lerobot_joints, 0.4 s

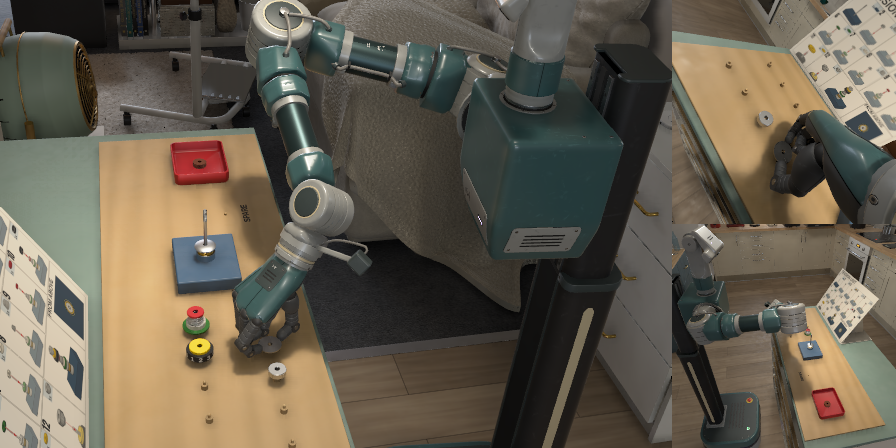R joints 103 13 -114 118 -130 57 -93, 424 137 14, -1 0 -100, 82 58 0, 18, tips 17 23 106, 17 68 108, 6 44 73, -10 40 65, -21 39 59. Torso joints 634. Base. Camera 504 1054 894, -14 -80 -58, -99 13 7
{"j1.pos": 102.9, "j2.pos": 12.9, "j3.pos": -114.0, "j4.pos": 118.3, "j5.pos": -129.5, "j6.pos": 57.1, "j7.pos": -92.5, "grip.pos": 18, "thumb_x.pos": 16.7, "thumb_y.pos": 23.0, "thumb_z.pos": 106.1, "index_x.pos": 17.2, "index_y.pos": 67.6, "index_z.pos": 107.5, "middle_x.pos": 6.5, "middle_y.pos": 43.8, "middle_z.pos": 73.4, "ring_x.pos": -10.1, "ring_y.pos": 40.1, "ring_z.pos": 65.4, "little_x.pos": -21.3, "little_y.pos": 39.1, "little_z.pos": 58.9, "t1.pos": 634.3, "forward.pos": 0.0, "left.pos": 0.0, "turn_left.pos": 0.0}

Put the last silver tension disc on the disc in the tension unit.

{"j1.pos": 106.4, "j2.pos": 14.3, "j3.pos": -111.9, "j4.pos": 119.3, "j5.pos": -124.5, "j6.pos": 57.2, "j7.pos": -95.0, "grip.pos": 2, "thumb_x.pos": 17.1, "thumb_y.pos": 28.5, "thumb_z.pos": 105.3, "index_x.pos": 18.2, "index_y.pos": 61.3, "index_z.pos": 105.8, "middle_x.pos": 6.5, "middle_y.pos": 43.8, "middle_z.pos": 68.1, "ring_x.pos": -10.0, "ring_y.pos": 40.1, "ring_z.pos": 61.2, "little_x.pos": -20.7, "little_y.pos": 39.1, "little_z.pos": 55.8, "t1.pos": 634.4, "forward.pos": 0.0, "left.pos": -0.1, "turn_left.pos": 0.0}
